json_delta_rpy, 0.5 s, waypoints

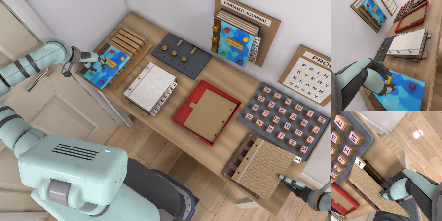R 410 -405 59, 8 99 -14, -1 -14 -99, 2, tips 13 30 106, 21 44 106, 6 45 106. L 415 423 120, -1 0 -100, -83 55 1, 21, tips 13 -23 104, 20 -56 105, 5 -56 105. Base. Camera 163 -223 1029, 24 29 -92, 54 -83 -12

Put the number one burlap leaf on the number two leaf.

{"right": {"position": {"x": 0.2, "y": -0.5, "z": 24.7}, "rotation": {"roll": 0.5, "pitch": -0.1, "yaw": 0.0}, "grip": 0.00, "thumb": {"thumb_x": 6.9, "thumb_y": 42.8, "thumb_z": -30.3}, "index": {"index_x": -6.5, "index_y": -20.6, "index_z": -13.2}, "middle": {"middle_x": -3.0, "middle_y": -21.8, "middle_z": -15.3}}, "left": {"position": {"x": -0.1, "y": 0.0, "z": 0.0}, "thumb": {"thumb_x": 0.1, "thumb_y": 0.4, "thumb_z": -0.2}, "index": {"index_x": -0.1, "index_y": -0.3, "index_z": 0.2}, "middle": {"middle_x": 0.0, "middle_y": -0.9, "middle_z": -0.1}}, "base": {"forward": -0.1, "left": 0.1, "turn_left": 0.0}}
